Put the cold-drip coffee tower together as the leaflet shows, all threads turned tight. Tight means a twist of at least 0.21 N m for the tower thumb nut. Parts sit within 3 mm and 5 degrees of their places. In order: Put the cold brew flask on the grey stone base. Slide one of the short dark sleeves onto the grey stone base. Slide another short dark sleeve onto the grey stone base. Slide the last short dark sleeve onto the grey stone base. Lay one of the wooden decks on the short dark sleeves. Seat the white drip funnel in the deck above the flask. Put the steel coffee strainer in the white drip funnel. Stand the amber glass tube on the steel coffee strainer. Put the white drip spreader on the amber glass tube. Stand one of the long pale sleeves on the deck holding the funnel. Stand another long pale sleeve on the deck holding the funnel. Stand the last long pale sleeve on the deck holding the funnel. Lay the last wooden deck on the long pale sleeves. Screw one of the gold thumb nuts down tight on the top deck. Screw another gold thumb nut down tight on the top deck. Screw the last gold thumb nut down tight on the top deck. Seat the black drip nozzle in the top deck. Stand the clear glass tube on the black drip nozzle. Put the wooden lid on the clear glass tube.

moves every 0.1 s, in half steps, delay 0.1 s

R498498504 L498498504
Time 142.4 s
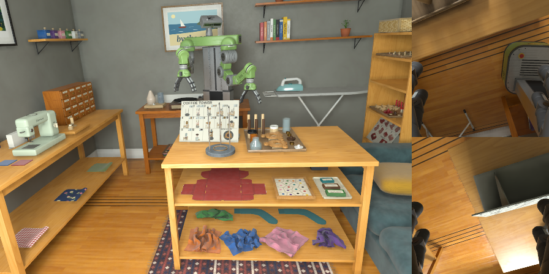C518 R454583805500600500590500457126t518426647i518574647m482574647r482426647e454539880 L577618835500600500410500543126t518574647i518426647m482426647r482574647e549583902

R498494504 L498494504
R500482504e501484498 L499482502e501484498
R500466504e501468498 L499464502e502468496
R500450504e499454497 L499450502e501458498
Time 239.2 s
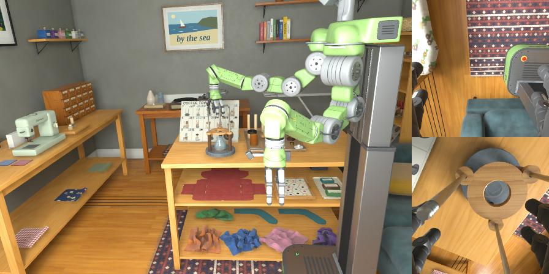C518 R506606710501600500542500409101t519442647i518559647m482557647r482442647e567559668 L544617473499600500515500599126t518574647i518426647m482426647r482574647e598584518

R565464584500508500500t500505500i500490500m500489500r500511500
R578468577500516500500t500507500i500490500m500489500r500511500
R586476571500524500500t500508500i500490500m500496500r500504500
R591480570500530500500t500508500i500497500m500495500r500504500
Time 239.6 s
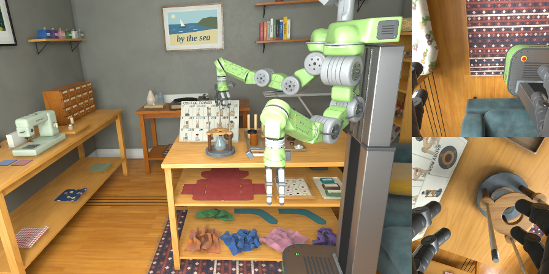C518 R520597727500600500535500406082t519449647i518547647m482544647r482455647e573553677 L545617473499600500515500599126t518574647i518426647m482426647r482574647e598584518

R592486565501532499500t500508500i500496500r500503500
R595488565501534499500t500500499i500495499m500493499r500507499
R597492562500534497500t500509499i500479497m500479497r500521497
R599494561499536499500t500502500i500499500m500501500r500501500
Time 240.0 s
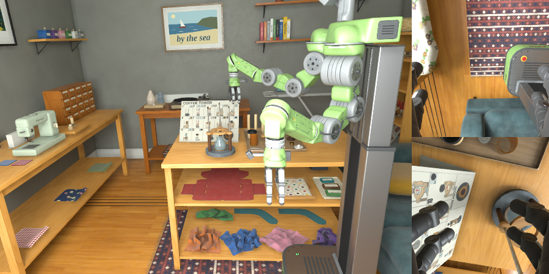C518 R540594741499600500512500401069t519455647i518540647m482539646r482461646e584553682 L545617473499600500515500599126t518574647i518426647m482426647r482574647e598584518

R599496561499538499500t500503500i500504500r500495500
R597500559500538500500m500511501
R597502559501538499500r500495500
R599506561500538497500
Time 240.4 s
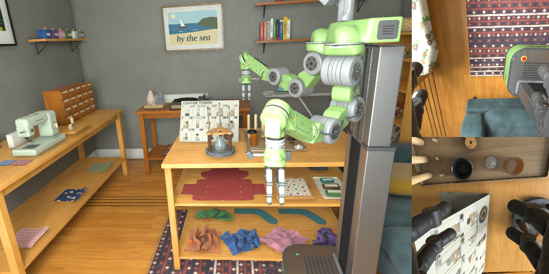C518 R561593753499600500486500401065t519459646i518540647m482540647r482460646e594553688 L545617473499600500515500599126t518574647i518426647m482426647r482574647e597584518

R599508561500536497500
R599510561501536499500
R599514561501536499500
R597518562500534500500
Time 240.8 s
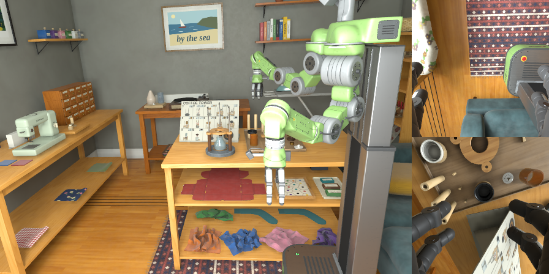C518 R582595766500600499460499408066t519459646i518541646m482541647r482459646e604554695 L545617473499600500515500599126t518574647i518426647m482426647r482574647e597584518

R594522562501532501500
R592526562503530500500
R584532559501526499500
R574534555501522499500
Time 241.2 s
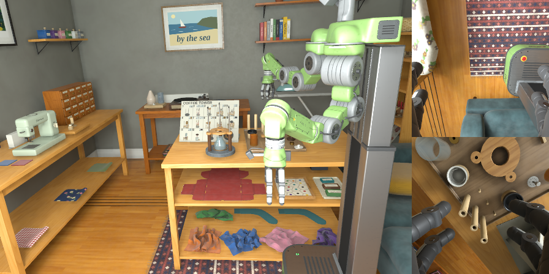C518 R602599779499600499441499420066t519459646i518541646m482541647r482459646e613554704 L545617473499600500515500599126t518574647i518426647m482426647r482574647e597584518

R557536545503512500500
R537534530
R516522515
hold
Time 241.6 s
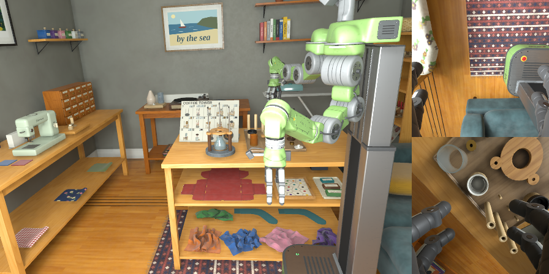C518 R614606788499600499435499424066t519459646i518541646m482541647r482459646e620551711 L545617473499600500515500599126t518574647i518426647m482426647r482574647e597584518

hold
hold
R497502495
R498508496 L497512497
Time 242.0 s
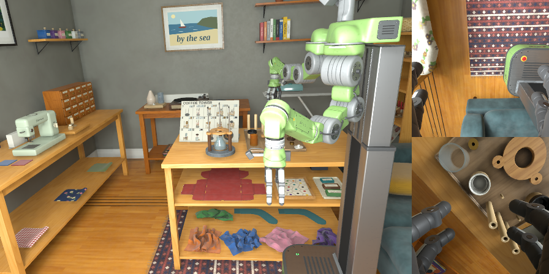C518 R613606788499600500435499424066t519459646i518541646m482541647r482459646e620551711 L544617473499600500515500599126t518574647i518426647m482426647r482574647e597584518

R498520496e511510502 L497522497e515512510
R498532496e511522502 L497536497e515526510
R497546495e511534502 L497548497e515538510
R496550496e510540504 L496556496e515544510
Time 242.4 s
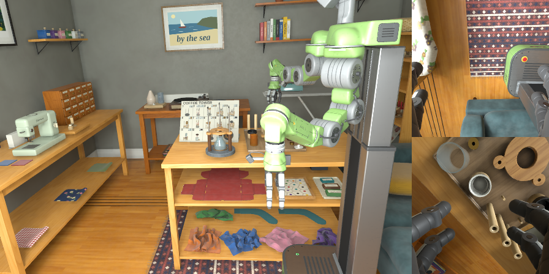C518 R614611788499600500435499424066t519459646i518541646m482541647r482459646e620554711 L545622473499600500515500599126t518574647i518426647m482426647r482574647e597587518

R497550495e510542504 L496556496e515544510
R498544496e511538502 L497550497e515540510
R498544496e510536504 L497546497e515538510
R498544496e510538504 L497548497e515540510
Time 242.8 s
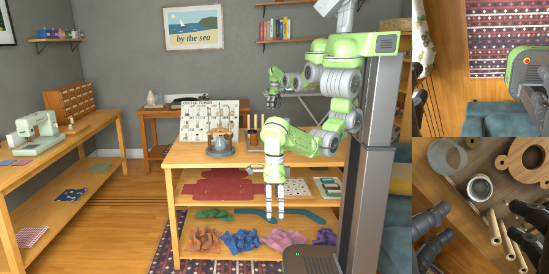C518 R613621788499600500435499424066t519459646i518541646m482541647r482459646e620563711 L544632473499600500515500599126t518574647i518426647m482426647r482574647e597597518

R498544496e510538504 L497550497e513540509
R498544496e510538504 L497550497e513540509
R498544496e510538504 L497548497e513540509
R498544496e510538504 L497548497e513538509
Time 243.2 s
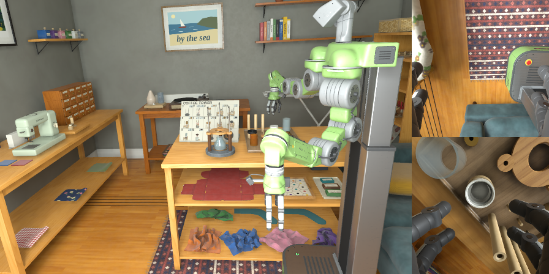C518 R613630788499600500435499424066t519459646i518541646m482541647r482459646e620572711 L545641473499600500515500599126t518574647i518426647m482426647r482574647e598606518

R498542496e510536504 L497546497e513536509
R498540496e510536504 L497546497e513536509
R498542496e510536504 L497546497e513538509
R498544496e510536504 L497548497e513538509
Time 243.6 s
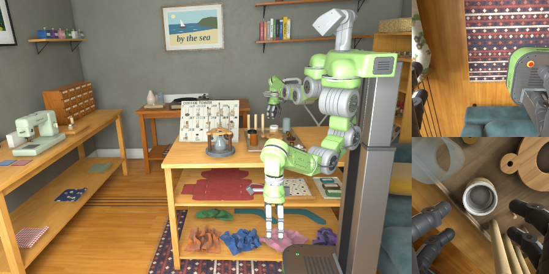C518 R614639788499600500435499424066t519459646i518541646m482541647r482459646e620581711 L545650473499600500515500599126t518574647i518426647m482426647r482574647e598614518

R497542495e510536504 L497546497e513536509
R498534496e509532502 L496540499e512532508
R498524496e509526505 L496530499e509524508
R498512496e509512505 Le509510508
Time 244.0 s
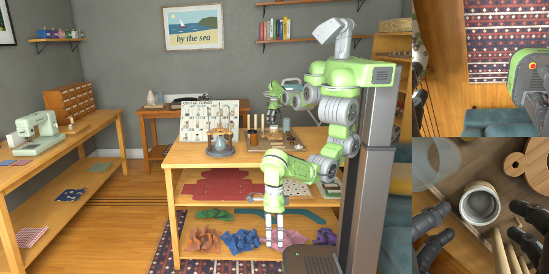C518 R613647788499600500435499424066t519459646i518541646m482541647r482459646e620590711 L544657473499600500515500599126t518574647i518426647m482426647r482574647e598623518

Re507500504
hold
R498502496
hold
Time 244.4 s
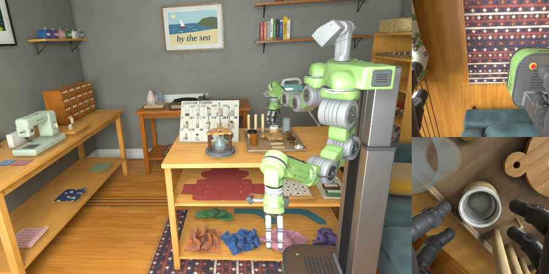C518 R613647788499600500435499424066t519459646i518541646m482541647r482459646e620592711 L544658473499600500515500599126t518574647i518426647m482426647r482574647e598625518

R498504496 L497506497
R500520494501502499500
R500536494
R500544494
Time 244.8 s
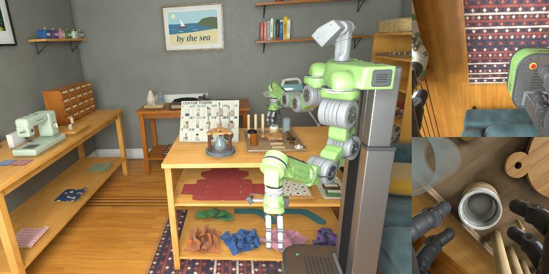C518 R614650788500600500434500425066t519459646i518541646m482541647r482459646e620593711 L544658473499600500515500599126t518574647i518426647m482426647r482574647e598625518

R498538496
R498524496
hold
hold
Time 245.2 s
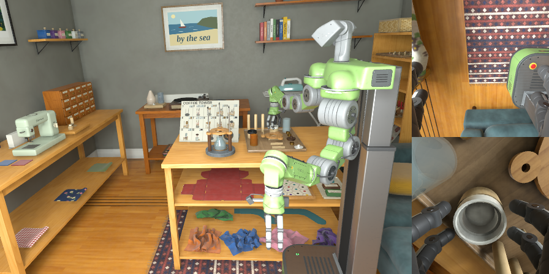C518 R614656788500600500434500425066t519459646i518541646m482541647r482459646e620596710 L544658473499600500515500599126t518574647i518426647m482426647r482574647e598625518

R498502496
hold
Rt500503500i500497500m500497500r500503500
Rt500508500i500492500m500492500r500508500
Rt500512500i500488500m500488500r500512500
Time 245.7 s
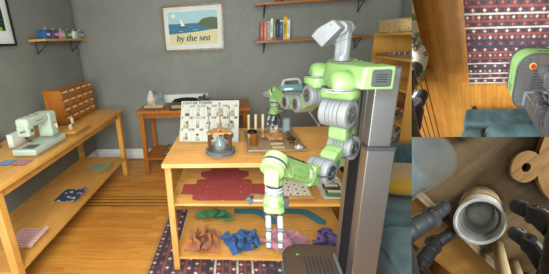C518 R614656788500600500434500425065t519460646i518541646m482541647r482460646e620596710 L544658473499600500515500599126t518574647i518426647m482426647r482574647e598625518

Rt500512500i500488500m500488500r500512500
Rt500503500i500496500m500496500r500504500
Rt500508498i500487497m500487497r500512497
Rt500517494i500474491m500474491r500524492
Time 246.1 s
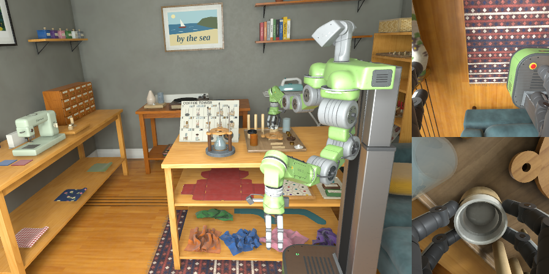C518 R614656788500600500434500425048t519468647i518532647m482532647r482469647e620596710 L544658473499600500515500599126t518574647i518426647m482426647r482574647e598625518

Rt500523492i500467488m500468488r500531488
Ri500469489r500530489
hold
Rm500470490
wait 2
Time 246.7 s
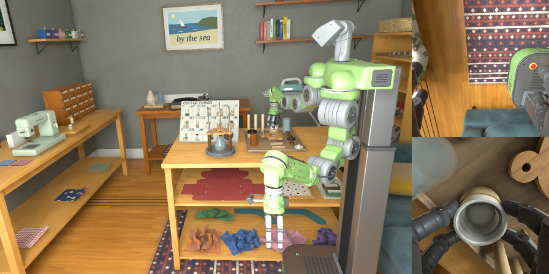C518 R614656788500600500434500425044t519470646i518530646m482530646r482471646e620596710 L544658473499600500515500599126t518574647i518426647m482426647r482574647e598625518

hold
hold
R500496494
R501496493
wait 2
L497504497
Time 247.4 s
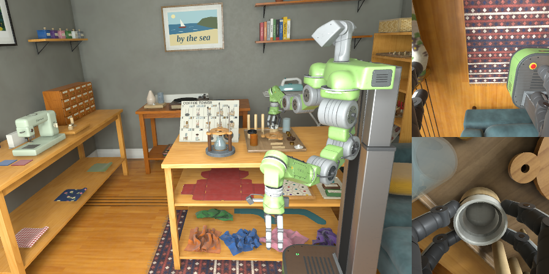C518 R614656788500600500434500425044t519470646i518530646m482530646r482471646e620597710 L544658473499600500515500599126t518574647i518426647m482426647r482574647e598625518

R500492494 L497498497
R500480494e510472504 L497486497e513474509
R498466496e509456505 L498472496e513460509
R498454496e509444505 L498460496e513450509
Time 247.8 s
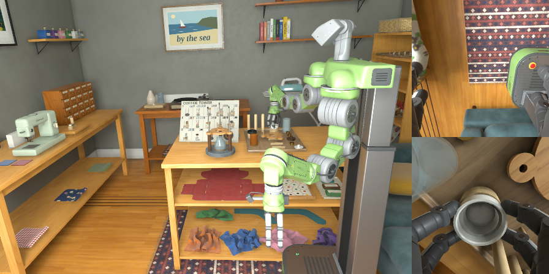C518 R614653788500600500434500425044t519470646i518530646m482530646r482471646e620596710 L544655473499600500515501599126t518574647i518426647m482426647r482574647e598623518

R498448493e509444505 L498454496e513446509
R498438496e509438505 L496444499e512436508
R497442497e509440505 L496448499e513438509
R497450497e509444505 L497456497e513444509
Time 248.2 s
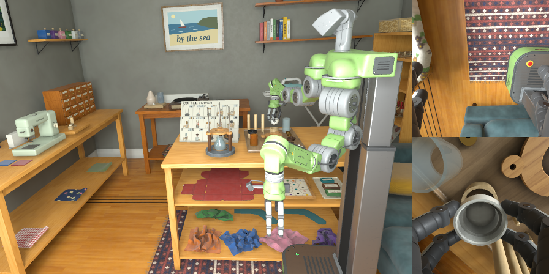C518 R614641787500600500434500425044t519470646i518530646m482530646r482471646e620585710 L544644473499600500515500599126t518574647i518426647m482426647r482574647e597612518

R498454496e510446504 L497458497e513448509
R498452496e510446504 L497458497e513448509
R498452496e510446504 L496458496e513448509
R498454496e510446504 L497458497e513448509
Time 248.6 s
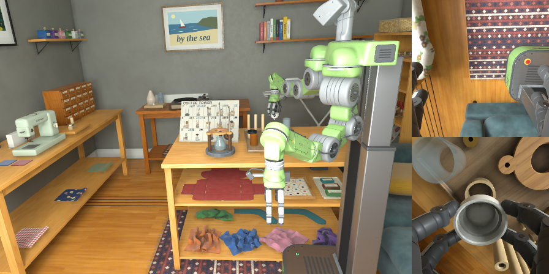C518 R614631788500600500434500425044t519470646i518530646m482530646r482471646e620575710 L545634473499600500515500599126t518574647i518426647m482426647r482574647e597602518

R498452496e510446504 L497458497e513448509
R498452496e510446504 L497458497e515448510
R498454496e510448504 L497460497e515450510
R497458495e510450504 L497462497e513452509
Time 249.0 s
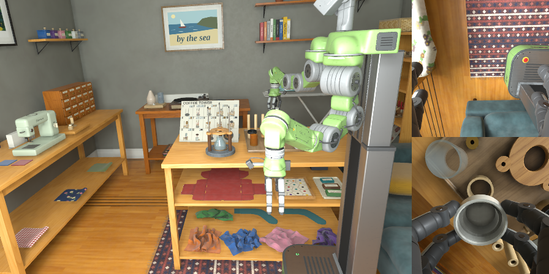C518 R614622788500600500434500425044t519470646i518530646m482530646r482471646e620565710 L545624473499600500515500599126t518574647i518426647m482426647r482574647e597592518

R497456495e510450504 L496462496e513452509
R497460495e510450504 L496466496e515454510
R498468496e512454505 L497474497e515464510
R498484496t499521493i501469489m501470490r501529490e512470505 L497488497e515478510
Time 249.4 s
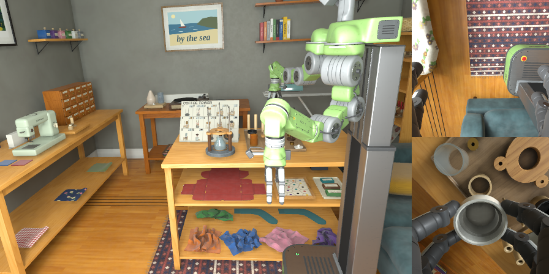C518 R614613787500600500434500425044t519470646i518530646m482530646r482471646e620556710 L544616473499600500514500599126t518574647i518426647m482426647r482574647e597583518

Ri501469489m501470490r501529490
Ri501469489m501470490r501529490
Ri501469489m501470490r501529490
Ri501469489m501470490r501529490
Ri501469489m501470490r501529490
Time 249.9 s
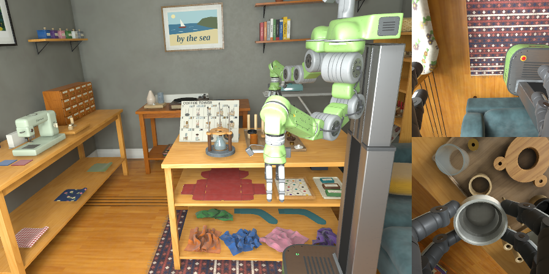C518 R614612788500600500434500425044t519470646i518530646m482530646r482471646e620553710 L544614473499600500515500599126t518574647i518426647m482426647r482574647e597581518

R492490491i501469489m501470490r501529490
R482472481i501469489m502470490r502529490
R462462464i502469489m502470490r502529490
R438460443i502469489m502470490r502529490
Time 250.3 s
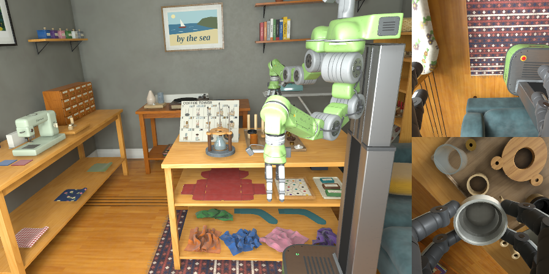C518 R612608786500600501434500425044t519470646i518530646m482530646r482471646e620554709 L545614473499600500515500599126t518574647i518426647m482426647r482574647e597581518

R419468426i502469489m502470490r502529490
R410476418i502469489m502470490r502529490
R408486413i502469489m502470490r502529490
R410492415497504500500i502469489m502470490r502529490e473512449
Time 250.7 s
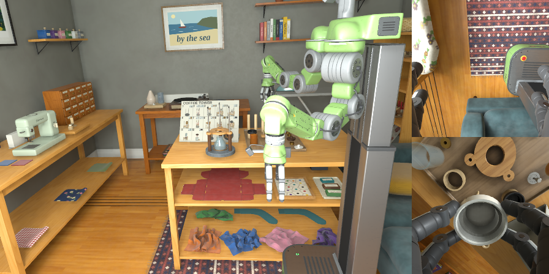C518 R596602771500600502434501425044t519470646i518530646m482530646r482471646e613560699 L544614473499600500515501599126t518574647i518426647m482426647r482574647e597581518

R411496413497508500500i502469489m502470490r502529490
R411498413497512500500i502469489m502470490r502529490
R411502413496514499500i502469489m502470490r502529490
R409502416497514497500i502469489m502470490r502529490
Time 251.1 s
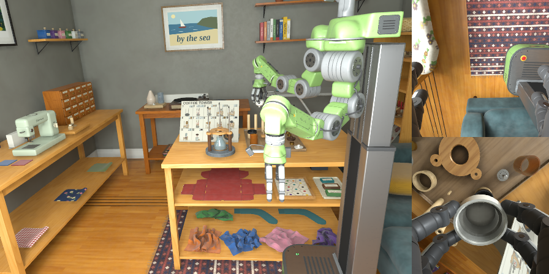C518 R579601754500600501429501429044t519470646i518530646m482530646r482471646e606565687 L545614473499600500515501599126t518574647i518426647m482426647r482574647e597581518

R406504416499516499500i502469489m502470490r502529490
R406506416497516500500i502469489m502470490r502529490
R407506418497516500500i502469489m502470490r502529490
R407508421499516501500i502469489m502470490r502529490
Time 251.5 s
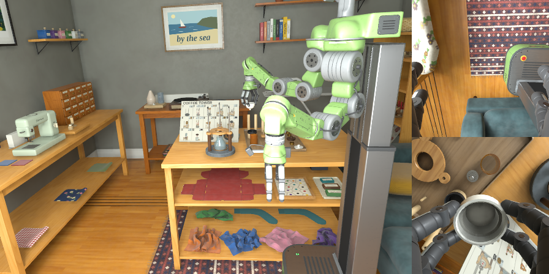C518 R561601737500600501422501437044t519470646i518530646m482530646r482471646e599567678 L544614473499600500515501599126t518574647i518426647m482426647r482574647e598580518

R405512424499518501500i502469489m502470490r502529490
R403514425499518499500i502469489m502470490r502529490
R402514427499516499500i502469489m502470490r502529490
R402518429499514501500i502469489m502470490r502529490
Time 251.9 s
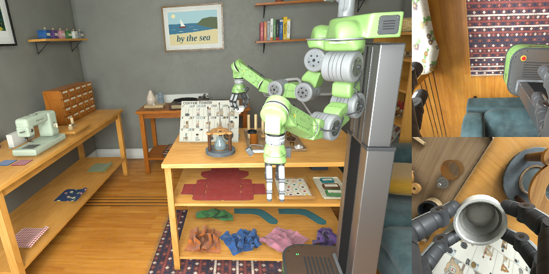C518 R542603721501600500415501448044t519470646i518530646m482530646r482471646e591569671 L545614473499600500515501599126t518574647i518426647m482426647r482574647e598580518

R401522431500514503500i502469489m502470490r502529490
R400528432499514501500i502469489m502470490r502529490
R404534439500512500500i502469489m502470490r502529490
R413542447501508501500i502469489m502470490r502529490
